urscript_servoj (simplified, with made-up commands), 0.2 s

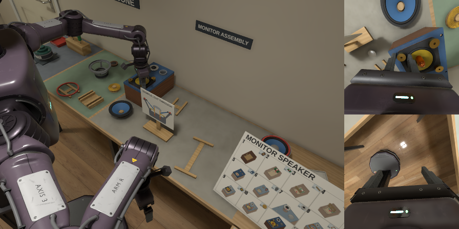R joints 101 84 -120 133 -75 -12 137, 302 -312 193, 0 0 -100, 0 -100 0, 110. L joints 76 44 -89 68 -78 -6 109, 555 312 150, 0 0 -100, 8 100 0, 32. Torso joints 873. Base. Camera 213 -673 979, 33 62 -71, 89 -45 2
right: servoj([1.7623, 1.4655, -2.0990, 2.3227, -1.3053, -0.2150, 2.3941])
right: rq_move(0)
left: servoj([1.3229, 0.7647, -1.5558, 1.1858, -1.3551, -0.1071, 1.9024])
left: rq_move(182)
set_torso([0.873])
set_base([0.000, 0.000, 0.0000])

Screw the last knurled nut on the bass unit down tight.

right: servoj([1.7567, 1.4624, -2.1030, 2.3184, -1.2976, -0.2200, 2.3911])
left: servoj([1.3012, 0.7600, -1.5260, 1.1754, -1.3625, -0.1251, 2.3893])
left: rq_move(226)
set_torso([0.875])
set_base([0.000, 0.000, 0.0001])
